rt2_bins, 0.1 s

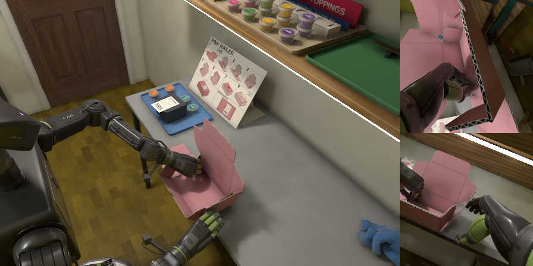R 475 -180 861, 69 36 -63, 66 3 75, 78, tips 14 1 124, 21 96 125, 4 93 125, -13 93 121, -28 93 108. L 572 69 822, 63 26 -73, -39 92 0, 0, tips 12 -38 124, 22 -51 125, 3 -50 124, -13 -49 122, -28 -49 109. Base. Camera 188 -631 1775, 37 63 -68, 87 -50 0

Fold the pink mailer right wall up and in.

0 127 131 130 114 137 126 19 128 128 128 128 129 129 128 128 128 128 128 128 128 128 128 128 128 128 128 128 128 255 128 128 128 128 128 128 128 128 128 128 128 128 128 128 128 128 128 128
